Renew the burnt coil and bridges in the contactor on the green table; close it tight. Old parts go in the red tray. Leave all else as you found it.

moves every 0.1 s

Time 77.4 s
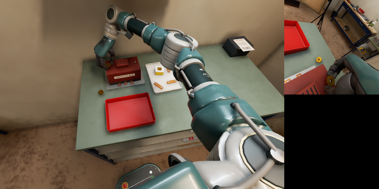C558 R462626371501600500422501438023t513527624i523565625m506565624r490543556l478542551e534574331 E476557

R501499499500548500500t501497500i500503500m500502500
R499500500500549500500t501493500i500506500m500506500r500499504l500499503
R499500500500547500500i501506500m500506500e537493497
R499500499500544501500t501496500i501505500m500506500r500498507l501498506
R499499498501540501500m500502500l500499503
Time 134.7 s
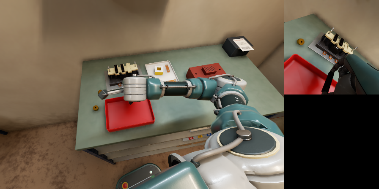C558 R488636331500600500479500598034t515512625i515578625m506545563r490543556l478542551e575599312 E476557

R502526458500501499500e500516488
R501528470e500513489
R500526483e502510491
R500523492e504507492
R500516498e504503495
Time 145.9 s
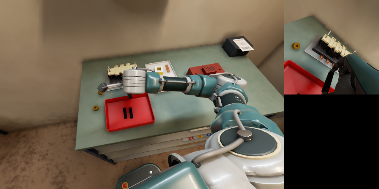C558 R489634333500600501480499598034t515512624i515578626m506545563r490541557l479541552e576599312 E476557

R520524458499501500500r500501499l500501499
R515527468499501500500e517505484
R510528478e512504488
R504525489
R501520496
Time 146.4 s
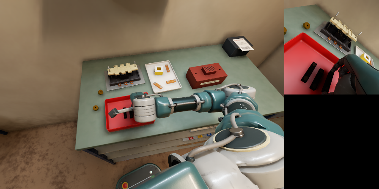C558 R496648319500600500481500598035t515512624i515578626m506545563r490542556l478542551e583603304 E476557

R499511499
R499503499
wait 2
Rt501506500i501494500
Rt500501500i500500501
Rt500499500i500501500
R500500499t500498500i500502500
R500491499t500498500i500502499
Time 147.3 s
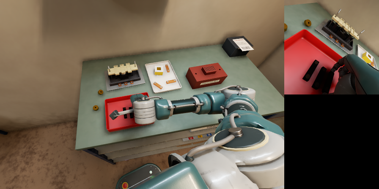C558 R496650319500600500481500598038t515510624i515580626m506545563r490542556l478542551e583604303 E476557

R499479500t500497500i500503500
R497465505t500493500i500509500m500499504r500500503l500499503
R495458511t500488500i500514500m500500506r500499504
R491459523t500485500i500517500m500500506r500497505l501498506e491483519
R488465532500499500500t500490500m500500506r500499506l500499503
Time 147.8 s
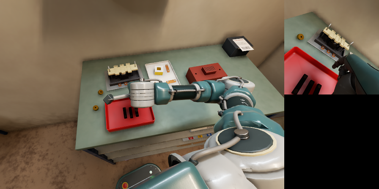C558 R494634325500600500481500598057t514498625i515595626m506545568r490541560l478541554e580599310 E476557

R485473540t501496500m500499505l500500503
R484481544500498500500m500499504r500501503l500500502
R483489547r500500502
R483494548501499500500m500500501
R482499547501499500500r500500501l500500501e484495511
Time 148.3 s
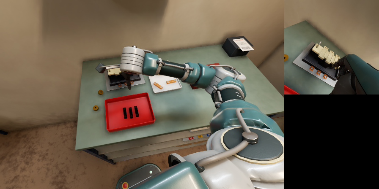C558 R485625351500600500478500598062t515494625i515599626m506544574r490540565l478540558e572594317 E476557

R482503547r500500501e484496510
R483507546501499501500e482497509
R485509542l501499501e481500507
R488509532501499500500
R492509521501499500500
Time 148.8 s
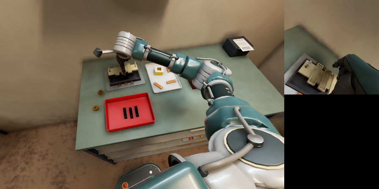C558 R478629373500600499476501597063t515494625i515599626m506544574r490540566l479539559e562593321 E476557

R496506510
hold
hold
R500500498
hold
hold
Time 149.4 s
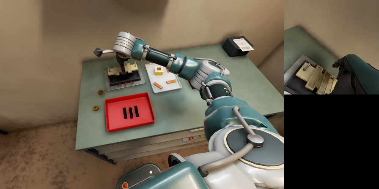C558 R478630375500600500476500597063t515494625i515599626m506544574r490540566l479539559e561593322 E476557

R499506498t500504500i501498500
R499512497t500510500i501492500
R499514497t500510499i500492499
R500511497t500509499
R500506498t500509500i500494499
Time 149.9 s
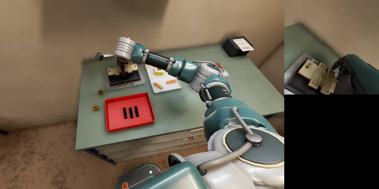C558 R478635374500600500476500597047t515505624i515590626m506544574r490540566l479539559e561596321 E476557

Rt500512500i500490500
Rt500501500i500498500
Rt500506500i500494500m500500499r500500499l500500499
Rt500517498i501483499m500500497r500500497l500500498
Rt501528495i502472496l501500497
Rt502528495m500500497r500500497
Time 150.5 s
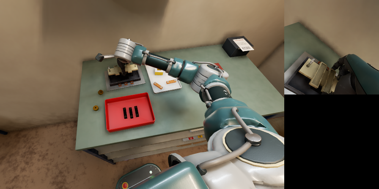C558 R478636374500600500476500597037t515512624i515584625m506544571r490540564l479539557e561596320 E476557

R499497499t502530494i503470494m500500497r500500497l501501497
R499488499m500500497r500500497
R499476499m500500497r500500497l500500498
R500466499m500500497r500500497l500500498
R502462499
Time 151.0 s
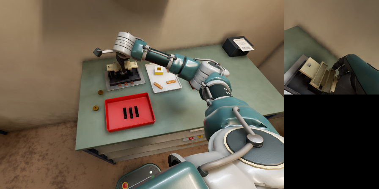C558 R478628374500600500476500597037t515512625i515584625m506544567r491540560l479540554e561593322 E476557

R510463502m500500497r500501497l500501498e507482506
R523468506
R539479511
R549490515m500501498r499501499l500501499
R553498517
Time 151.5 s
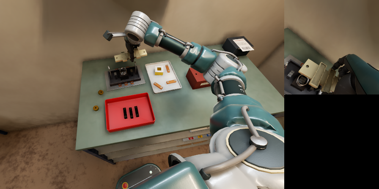C558 R490615378500600500476500597037t516512625i515584625m506544564r491541557l479541552e572586321 E476557

R553503516500501500500
R552508516r500501499
R552510516e533489482
R552512516e530487483
R552513516500501500500
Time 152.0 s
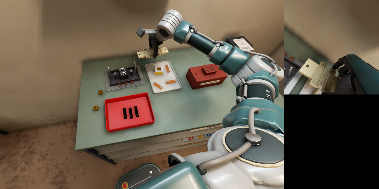C558 R521619388500600500477500597037t516512625i515584625m506545563r490542556l478541551e590580312 E476557

R551515516
R551515516
R551518515501501500500
R550518515
R550519515
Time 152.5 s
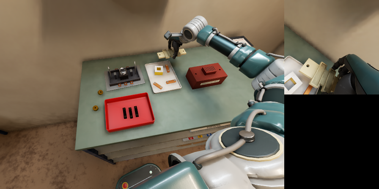C558 R548628397500600500478500598037t516512625i515584625m506545563r490542556l478541551e599577304 E476557

R549521515
R548524514
R546525514
R540525512501501500500
R532526509
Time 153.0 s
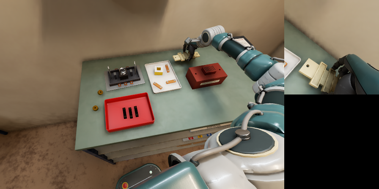C558 R573641405499600500479500598037t515512625i515584625m506545563r490542556l478541551e599579303 E476557

R519524504
R506520500
R499511498
hold
hold
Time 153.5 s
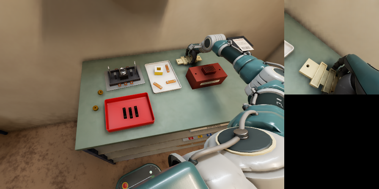C558 R579650407500600501479499598037t515512624i515583625m506545563r490542556l478541551e597583304 E476557

hold
R499501498t501515498i501485499
Rt500501500i500501500
Rt500499500
R498499498t500499500i500502500
R498490498t500498500i500501500e502493501
R496478497t500498500i500502500
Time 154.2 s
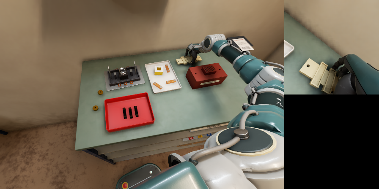C558 R578650407500600500479500598041t515509624i515586625m506545563r490542556l478541551e597582304 E476557

R485471493t500491500i500508500m500499504r500500503l500499501
R471472488t500492500i500506500m500499506r500499504l500498505
R459478485t500495500i500503500m500500507r500497505
R451483484m500500506r500499506
R448488482499499500500t500501500i500499500m500500505
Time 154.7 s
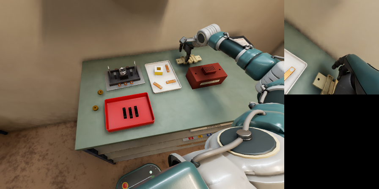C558 R562637402500600501479499598052t515501624i515592625m506544570r490540562l478539556e600577303 E476557

R447490481m500499504r500501503l501500502
R447493481r500500502
R447495481
R447496481500499500500r500499501l500500502
R447496482r500500501
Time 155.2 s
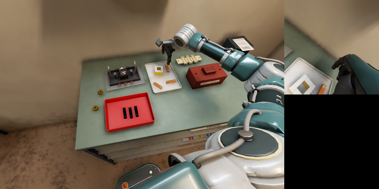C558 R535633393500600500478500598050t515502624i515592625m506543574r490540565l479539558e595582307 E476557

R446497482
R446498481e475512515
R447498481500499500500
R447498481
R447500481
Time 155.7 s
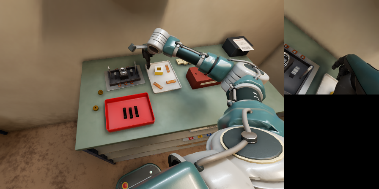C558 R506633384500600500477500597050t515502624i515592625m506543574r490540566l479539559e582589314 E476557

R447500482
R448500482500499499500
R451500483
R462501485e472506508
R474500490e481502506
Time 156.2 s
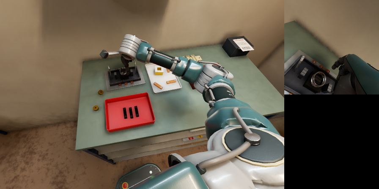C558 R481633376501600500476500597050t515502624i515592625m506543574r490540566l479539559e563595320 E476557

R487500494
hold
hold
hold
R499506499500500501500t500503500i500497500
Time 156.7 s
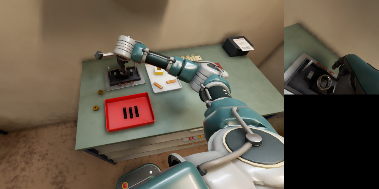C558 R478633374500600500476500597050t515502624i515592625m506543574r490540566l479539559e561595321 E476557

R499513499t500508500i500491500
R499515499t500512500i500488500
R500512499t500511500i500488500
R499506499500499500500t500511500i500488500
Rt500509500i500488500
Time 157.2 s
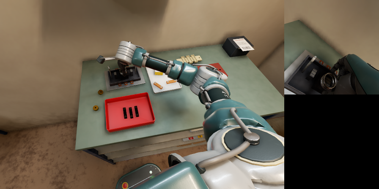C558 R478639375500600500476500597030t515515624i515577625m506543574r490540566l479539559e561598319 E476557

Rt500509500i500490500
Rt500509500i500495500
Rt500500499
Rt501504499i501493498m500500498r500500498l500500499
Rt501508498i502488497m500500497r500500497l501500497
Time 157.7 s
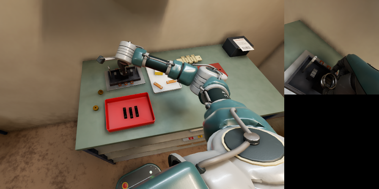C558 R478639375500600500475500597022t515520625i515571626m506543574r490540566l479539559e561598319 E476557

R500498498t501510498m500500497
R500488498t501513498i501489498m500500497r500500497
R498475498t501512498m500500497r500500497l500500498
R491461498m500500497l500500498
R483454497t501509499i501490498m500500497r500500497l500500498
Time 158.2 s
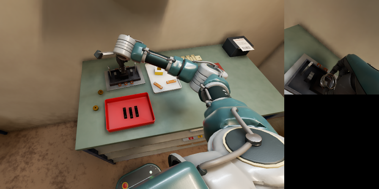C558 R476630374500600500476500597021t515520624i515569625m506543568r490540561l479539555e559595321 E476557

R470457495500501500500t501506499i501493499m500500497r500500497l500501498
R458468494t501505499i501495499m500501498r500501498e459486513
R450486493500501499500t500505499e452491509
R447502492500501499500m500501500e451498503
R450519492500501500500t500506499i501494499r499501500e454505497
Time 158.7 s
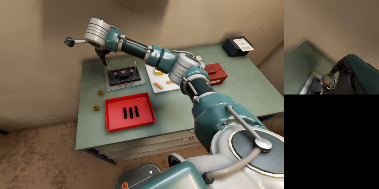C558 R458618373500600500477500597022t515520624i515570625m506544566r490541559l479540553e538590327 E476557

R455529493e460509493
R464541494500501500500t500507499i500493499e467513490
R471546495t500508499i500491498m500500499r500501499l500501499e473516487
R481548497501501501500t501510499i501490498m500500498r500501498e482517487
R489546497t501511498i502489497l500501498e489516488
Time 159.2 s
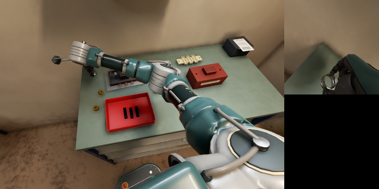C558 R437639370500600499479501598022t515520624i515569625m506544565r490542558l478541553e522597321 E476557

R496536498t501512498i502488497m500501498r500501498e494513491
R499525498e497509494
R500513498t501510498i501491498
Rt501506499i501494499
Rt500505499i500496499m500499501r500499501l501499501
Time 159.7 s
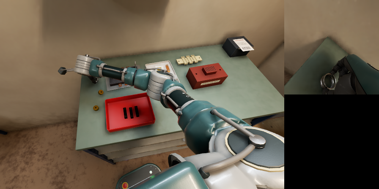C558 R436651370500600500479500598022t515520624i515569625m506545563r490543556l478542551e521601319 E476557

Rm500499502r500499502l501499502
Rm500499503
Ri501495499r500500502
R500499499
hold
